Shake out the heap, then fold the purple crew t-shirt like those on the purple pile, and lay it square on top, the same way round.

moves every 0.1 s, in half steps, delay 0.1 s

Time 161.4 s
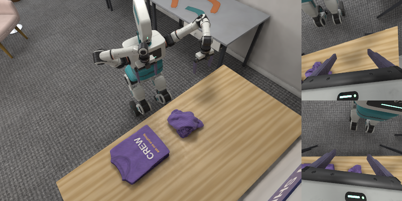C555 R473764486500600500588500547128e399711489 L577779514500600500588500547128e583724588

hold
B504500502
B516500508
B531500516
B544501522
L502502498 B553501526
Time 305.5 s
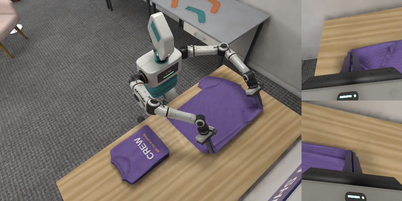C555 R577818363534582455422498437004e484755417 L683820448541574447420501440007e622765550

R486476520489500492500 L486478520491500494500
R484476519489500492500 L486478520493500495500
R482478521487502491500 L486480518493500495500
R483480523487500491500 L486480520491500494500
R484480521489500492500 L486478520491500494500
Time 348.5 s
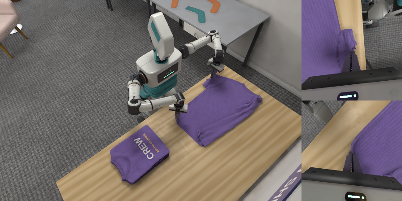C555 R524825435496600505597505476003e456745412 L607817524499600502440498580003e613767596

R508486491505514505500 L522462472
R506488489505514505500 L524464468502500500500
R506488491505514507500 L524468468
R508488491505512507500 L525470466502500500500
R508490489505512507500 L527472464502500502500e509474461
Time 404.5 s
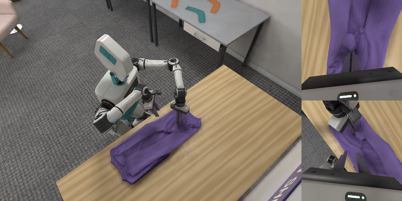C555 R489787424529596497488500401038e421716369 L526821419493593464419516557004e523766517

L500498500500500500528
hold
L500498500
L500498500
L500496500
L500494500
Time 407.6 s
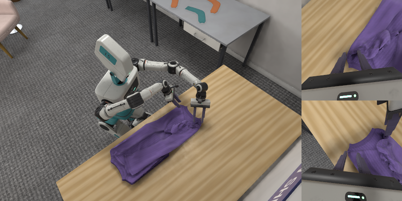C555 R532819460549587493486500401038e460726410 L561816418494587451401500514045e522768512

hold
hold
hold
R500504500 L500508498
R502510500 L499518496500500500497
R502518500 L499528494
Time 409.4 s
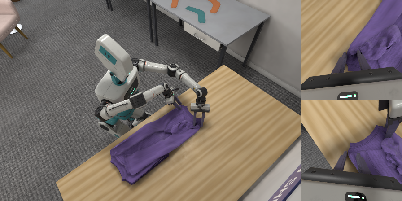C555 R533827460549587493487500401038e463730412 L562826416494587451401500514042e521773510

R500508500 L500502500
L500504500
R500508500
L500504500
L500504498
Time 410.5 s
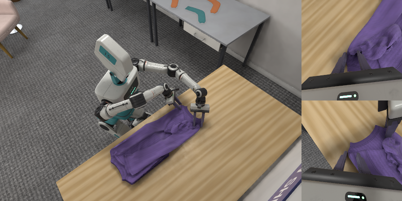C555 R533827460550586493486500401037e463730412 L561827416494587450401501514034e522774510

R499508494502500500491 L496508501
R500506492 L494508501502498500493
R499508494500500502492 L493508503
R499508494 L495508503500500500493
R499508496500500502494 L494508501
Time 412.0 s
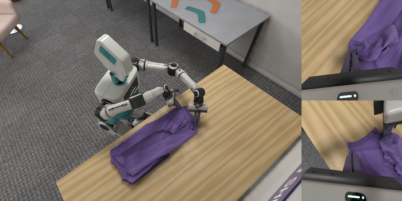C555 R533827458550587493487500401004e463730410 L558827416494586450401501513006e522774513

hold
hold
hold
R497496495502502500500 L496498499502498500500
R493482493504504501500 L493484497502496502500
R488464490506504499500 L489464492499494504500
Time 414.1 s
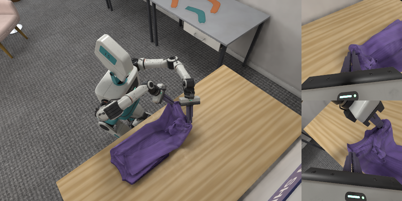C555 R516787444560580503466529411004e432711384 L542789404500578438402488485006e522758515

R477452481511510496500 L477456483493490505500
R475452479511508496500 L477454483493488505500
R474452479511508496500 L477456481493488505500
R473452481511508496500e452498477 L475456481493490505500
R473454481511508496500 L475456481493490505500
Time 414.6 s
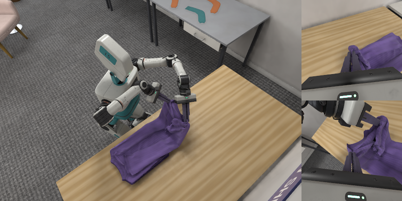C555 R509774439563577507460540417004e421711375 L535777400504574433404483476006e520752514

R474454479509508498500 L475456481493490505500
R472454478509508498500 L473458481493492505500
R472454478509508496500e472524466 L473456481493492505500
R470456476509506496500 L473456481493492505500
R470458474511506496500e474526467 L474458479495492505500
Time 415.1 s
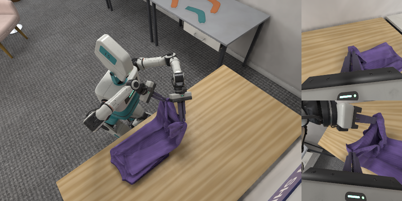C555 R501760432567573509456549425004e408715366 L527764394506570428408476469006e517745511

R470458476511508496500e477526469 L472460476495492505500
R468462476509508496500 L470462476493492505500
R464464473509506498500 L468466476493492507500
R462466472509506498500e475530473 L466466475495492507500
R463470471509506498500e479532474 L462470472495494505500
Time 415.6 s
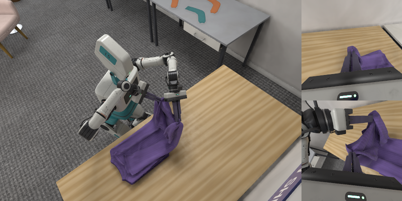C555 R492749425571570511454558433004e400722359 L519754387508566425412470464006e513740505

R461474470508506500500 L463472471495494505500
R459474470508506500500 L463474471495492505500
R459474470509506498500e476534477 L461476470497492506500
R457478467509506498500 L461480470497494506500
R459482468508506500500 L463482471495494503500
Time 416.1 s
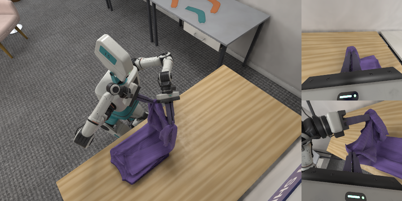C555 R482742418572568513452563439003e394729354 L510747380509564424415465460006e508735500

R466486475506504499500 L468484476495494503500
R475490481506504501500 L477490481497496504500
R488496490 L490496490
L496498497
hold
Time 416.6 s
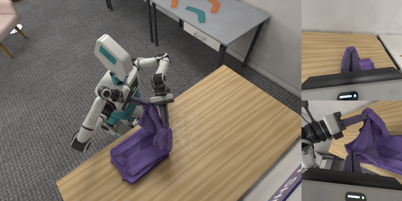C555 R474739411573567514450566445003e388735351 L502744374510563423418462458006e504732495

hold
hold
hold
hold
hold
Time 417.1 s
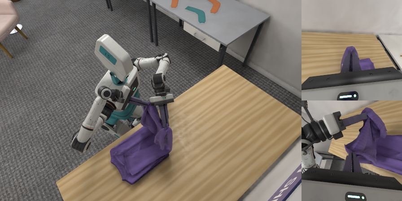C555 R474739411573567514450566445003e388735351 L502744375510563423418462458006e504732495

hold
hold
hold
hold
hold
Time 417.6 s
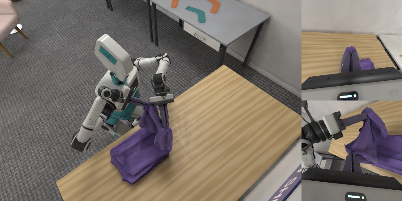C555 R474739411573567514450566445003e388735351 L502744375510563423418462458006e504732495

hold
hold
hold
hold
hold
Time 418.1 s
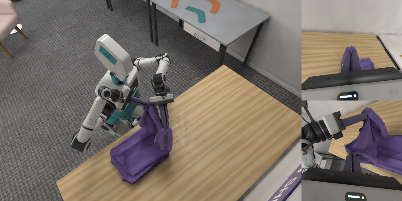C555 R474739411573567514450566445003e388735351 L502744375510563423418462458006e504732495

hold
hold
hold
hold
hold
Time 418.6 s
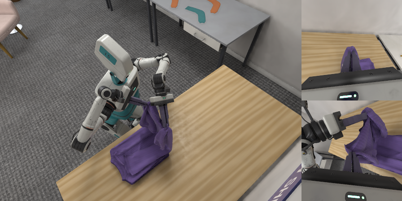C555 R474739411573567514450566445003e388735351 L502744375510563423418462458006e504732495

hold
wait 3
L502500500
B500500499
R500500502 B500500498
R502500502 L502500502500498500500 B500500497
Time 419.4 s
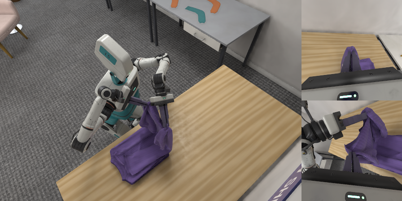C555 R474739411573567514449566445003e388735351 L502744374510563423418462458006e504732495

R502500502500498498500 B500500496
R504500503 L504500503 B500500495
R504500503 L505500505500498500500 B500500494
R505500505500498500500 L507500507 B500500493
R505498505 L509500508500498500500 B500500492
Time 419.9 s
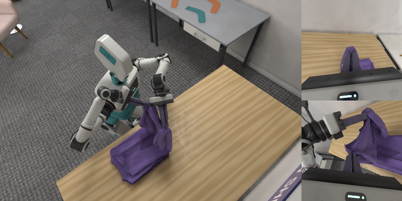C555 R473739411574566513450567445003e386735351 L501744374510563423417462458006e505732494

R505498505502498500500 L511500508500496500500 B500500492
R507500507502496500500 L513500509 B500500491
R509500508500496500500 L514498511500496502500 B500500490
R509500508500496500500 L514500511500496502500 B500500489
R509500508500496500500 L514500513500496500500 B500500488
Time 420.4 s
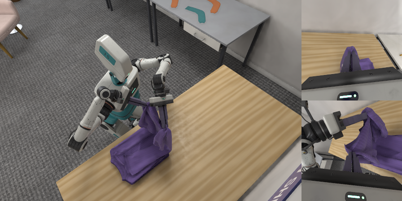C555 R473739410573567513449567445003e383734352 L501744373509563423417461459006e507732493

R510500510500496500500 L516500513500494500500 B500500488
R512500510500496500500 L517500516500494500500 B500500487
R512500512500496500500 L517500516500494500500 B500500486
R512500512500496500500 L519500516500494500500 B500500485
R512498510500494500500 L521500518500494500500 B500500484
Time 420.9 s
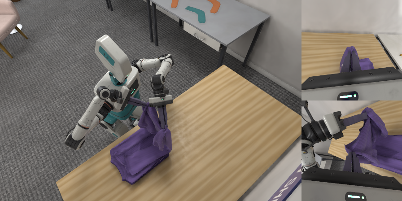C555 R473739410573567512449566446003e380732354 L500744373509563423417462459006e509732492

R514498513502494500500 L521500518500494500500 B500500484
R513500515502494500500 L523498519500494500500 B500500483
R515500515500494498500 L525500521500494500500 B500500483
R516500513500494498500 L525500521500492500500 B500500482
R517500516500492500500 L526500521500492502500 B500500481
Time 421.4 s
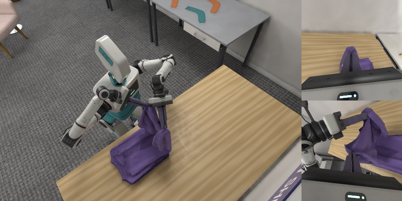C555 R472739410574567512448567446003e376731356 L500744372509563422417462460006e513732491

R517500516500492500500 L526500523500492500500 B500500480
R517500516500492500500 L528500524500492500500 B500500480
R517500517500492500500 L528498524500492500500e507494526 B500500480
R519498518502492500500 L530500526502492500500e509496526 B500500479
R519498518502492500500 L530500526500492500500e511498527 B500500478
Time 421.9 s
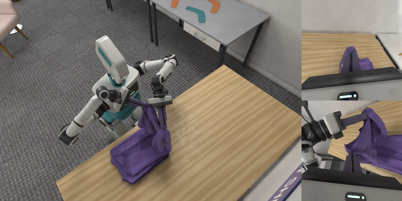C555 R472739409573567512448566446003e372729359 L499744372508563422417462460006e516731489

R519500518500492500500 L532500526500492500500 B500500478
R521500520500492498500 L532500526500492500500 B500500478
R523500521500492498500e515488505 L534500527500490502500 B500500477
R521500518500492500500 L534500527500490502500 B500500477
R521500520500492500500 L533500529500490500500 B500500477
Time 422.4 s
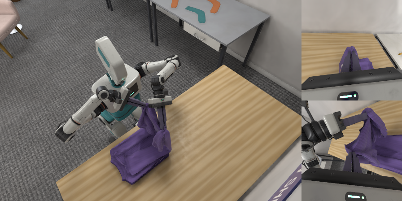C555 R472739409574567511448567446003e367727363 L499744371507563422417461461006e521731487

R523500521502490500500 L535500529500490500500 B500500476
R523500521502490500500 L535500529500490500500 B500500475
R523500521500490500500 L533500529502490500500 B500500475
R523500521500490500500 L535498531500490500500 B500500476
R523498521500490498500 L537498531500490500500 B500500476
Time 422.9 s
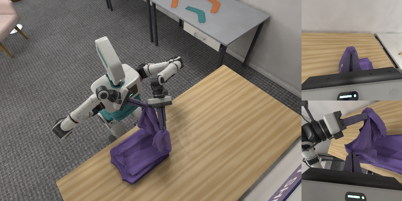C555 R471739409573567511448566446003e363725367 L498744371507563423416462461006e525732484

R524500523500490498500 L539500532500490500500 B500500475
R525500521500492500500 L537500531500490500500 B500500475
R525500521500490500500 L537500531500490500500 B500500475
R524498523500490500500 L537500531500488500500 B500500475
R522500523502490500500 L537500529500488500500 B500500474
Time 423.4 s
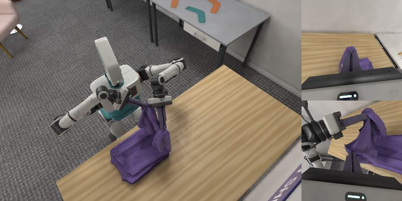C555 R471739409574567511448566446003e360724372 L498744371507563422416462461006e529733482

R522500523502490500500 L537500531500490500500 B500500474
R525500521500490498500 L537500531502490500500e510500534 B500500475
R526500523500490500500 L539500532502490500500 B500500475
R524500523500490500500 L539500532500490500500 B500500475
R525500521500490500500 L537500531500488502500 B500500475
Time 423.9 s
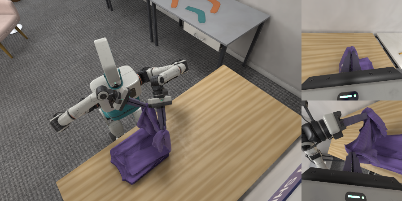C555 R471739409573567511448566446003e357723377 L498744371507563423416462461006e534734478

R525500521500490498500 L537500531500488502500 B500500476
R522498523500490498500 L537500531500490500500 B500500476
R522500523502490500500 L537500531500490500500 B500500476
R523500521502492500500 L535500529500490500500 B500500476
R523500521500492500500e524492503 L535500529500490500500 B500500476
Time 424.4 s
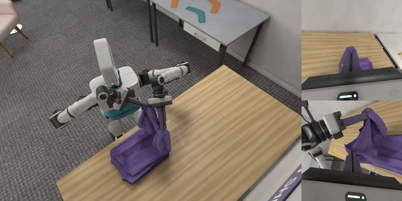C555 R471739409574567512448567446003e356723381 L499744372508563422417461461006e536736475

R523500521500490500500e524492503 L535500531500490500500 B500500476
R523500521500490500500e526496501 L535500531500490500500 B500500477
R523500521500490500500 L535500529500490500500 B500500478
R523500521500490500500 L536500527502490500500 B500500478
R523500521500492498500 L534498527500490500500 B500500478
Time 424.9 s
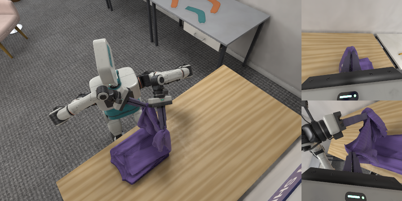C555 R472739409573567512448566446003e354722386 L499744372508563422417461461006e539738472

R521500520502492498500 L533500529500490500500 B500500478
R521498520502492500500 L533500529500490500500 B500500479
R521498518500492500500 L532500526500492500500 B500500480
R521500518500492500500 L532500526500492500500e507504528 B500500481
R519500518500492500500 L530500526500490500500 B500500481
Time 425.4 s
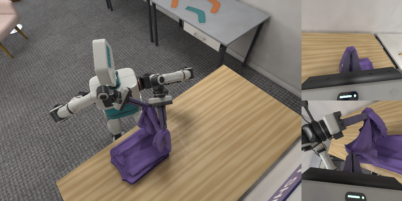C555 R472739410574567512448567446003e354722390 L499744372508563422416462461006e541740468

R517500517500492500500 L530500524500490500500 B500500481
R517500516500492500500 L528500524500492500500 B500500482
R517500516500492500500 L526498523500492500500 B500500483
R519500518500494500500 L526500523500492500500 B500500484
R517500516500494498500 L526500521500494500500 B500500484
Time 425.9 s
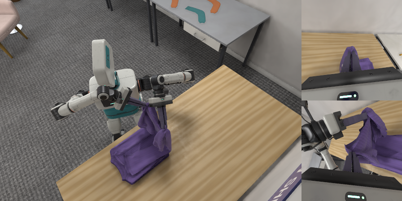C555 R472739410573567512448566446003e354722393 L500744373509563422417462460006e543742465

R515500515500494498500 L526500521502494500500 B500500485
R514500513502494500500 L523500519502492500500 B500500486
R514498513502494500500 L521500518500492500500 B500500487
R514500513500494500500 L521500518500494500500 B500500487
R514500513500494500500 L521500518500494500500 B500500488
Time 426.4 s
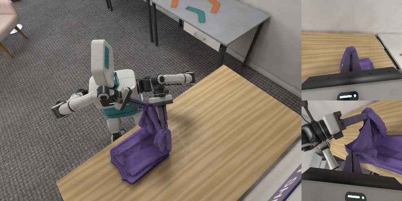C555 R473739410574567513449567446003e354723396 L500744373509563423417462459006e543745462

R512500510500494500500 L519500516500494500500 B500500489
R510500510 L517500516500494502500 B500500490
R510500510500496500500 L516500513 B500500490
R510500510500496500500 L516500513500496500500 B500500491
R509500508502496500500 L514500511500496500500 B500500492
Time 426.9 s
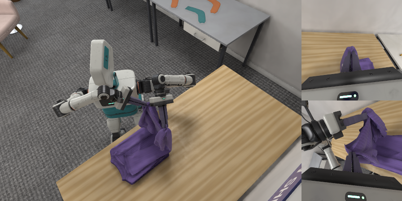C555 R473739411573567513449566445003e354723399 L501744374509563423417461459006e544747459

R509500508 L512500510500496500500 B500500493
R507500507500496500500 L512500510500496500500 B500500494
R507500507 L512500510500496500500 B500500495
R507500505500498500500 L511500508500496500500 B500500496
R505498505 L507498507 B500500497
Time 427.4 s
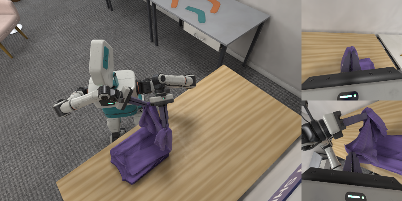C555 R474739411573567513450566445003e355723400 L502744374510563423418462458006e545748458

R503498505500498500500 L505498505 B500500497
L505500505498498500500
R502500502 L506500503
R504500503 L504500503500498500500
L504500503
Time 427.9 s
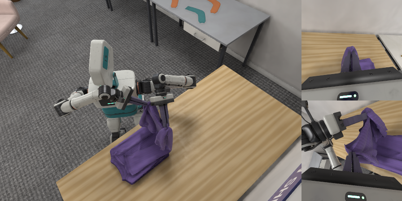C555 R474739412573567514450566444003e356723401 L503744375511563423418462457006e545749458

hold
R500500500502498500500
hold
hold
hold
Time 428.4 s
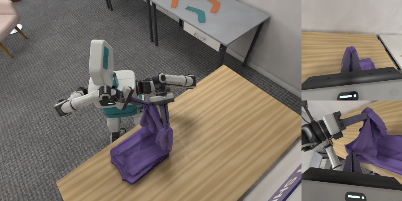C555 R474739412573567515450566444003e356723400 L503744375511563423418462457006e545749458

hold
hold
hold
hold
hold
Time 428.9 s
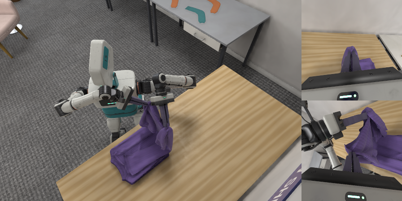C555 R474739412573567515450566444003e356723400 L503744375511563423418462457006e545749458

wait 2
R493500495502502500500 L493500495502498500500
R484502489504502503500 L484502487502496502500
R471506480507504505500 L475504479504492503500
R466508475509506506500 L470506474505492505500
R462510474509506506500 L466510473505492505500
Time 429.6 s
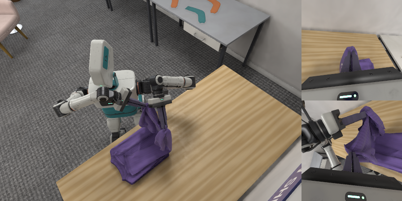C555 R470740409571568515447567448003e354724400 L499744372513565425420462453006e543746455

R464512475507506507500 L466512473503490505500
R466514475509508508500 L466512473503490505500
R464516475509508508500 L468514474505490505500
R464518475509506508500 L468516474507490505500
R466518475509506508500 L468518474506490503500
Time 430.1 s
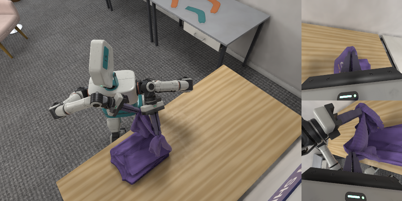C555 R460743402568571516440567456003e347727398 L490748365516569430427461445006e537740444

R466520475509508508500 L470518474506490503500
R466522475511508508500 L472520476507488505500
R468526478510506510500 L472524478507488505500
R470528478510506510500 L472526478507488505500e471484472
R471530480510506510500 L475528479507488503500
